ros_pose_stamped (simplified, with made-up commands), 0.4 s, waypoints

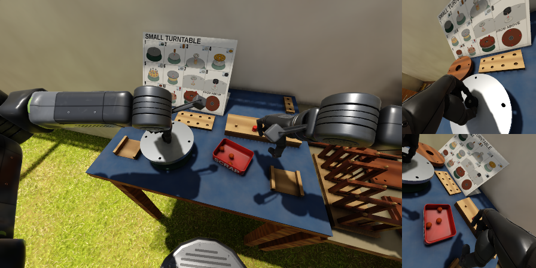R 441 -152 103, 1 0 -100, 96 30 1, 29, tips 16 17 107, 16 77 107, 6 44 74, -10 40 66, -22 39 60. L 456 158 91, 0 0 -100, -88 -48 0, 13, tips 15 -28 124, 16 -67 125, 6 -43 72, -10 -41 64, -21 -39 58. Base. Head 6 40. Camera 156 8 464, 65 8 -76, 10 -100 -2
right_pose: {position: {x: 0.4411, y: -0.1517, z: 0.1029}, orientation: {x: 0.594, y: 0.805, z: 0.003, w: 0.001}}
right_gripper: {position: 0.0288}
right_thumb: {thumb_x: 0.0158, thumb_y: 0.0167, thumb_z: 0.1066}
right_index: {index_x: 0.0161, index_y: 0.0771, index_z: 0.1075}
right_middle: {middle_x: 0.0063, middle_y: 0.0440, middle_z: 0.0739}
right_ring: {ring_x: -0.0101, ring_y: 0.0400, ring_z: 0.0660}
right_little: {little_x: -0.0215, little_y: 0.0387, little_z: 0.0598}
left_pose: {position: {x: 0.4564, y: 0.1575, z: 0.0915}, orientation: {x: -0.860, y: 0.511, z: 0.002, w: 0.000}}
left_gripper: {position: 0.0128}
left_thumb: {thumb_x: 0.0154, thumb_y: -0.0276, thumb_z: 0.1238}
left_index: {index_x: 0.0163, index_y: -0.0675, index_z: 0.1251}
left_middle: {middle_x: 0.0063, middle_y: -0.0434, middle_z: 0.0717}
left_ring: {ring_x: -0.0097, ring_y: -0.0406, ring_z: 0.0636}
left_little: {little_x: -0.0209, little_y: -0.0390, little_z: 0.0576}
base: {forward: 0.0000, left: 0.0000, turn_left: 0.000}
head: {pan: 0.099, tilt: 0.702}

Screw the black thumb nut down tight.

right_pose: {position: {x: 0.4411, y: -0.1522, z: 0.1029}, orientation: {x: 0.594, y: 0.805, z: 0.004, w: 0.001}}
right_gripper: {position: 0.0293}
right_thumb: {thumb_x: 0.0155, thumb_y: 0.0159, thumb_z: 0.1064}
right_index: {index_x: 0.0161, index_y: 0.0771, index_z: 0.1074}
right_middle: {middle_x: 0.0063, middle_y: 0.0440, middle_z: 0.0740}
right_ring: {ring_x: -0.0101, ring_y: 0.0400, ring_z: 0.0657}
right_little: {little_x: -0.0212, little_y: 0.0388, little_z: 0.0599}
left_pose: {position: {x: 0.4567, y: 0.1579, z: 0.0914}, orientation: {x: -0.726, y: 0.687, z: 0.002, w: -0.001}}
left_gripper: {position: 0.0000}
left_thumb: {thumb_x: 0.0181, thumb_y: -0.0595, thumb_z: 0.1111}
left_index: {index_x: 0.0205, index_y: -0.0344, index_z: 0.1111}
left_middle: {middle_x: 0.0063, middle_y: -0.0435, middle_z: 0.0679}
left_ring: {ring_x: -0.0097, ring_y: -0.0405, ring_z: 0.0593}
left_little: {little_x: -0.0202, little_y: -0.0391, little_z: 0.0538}
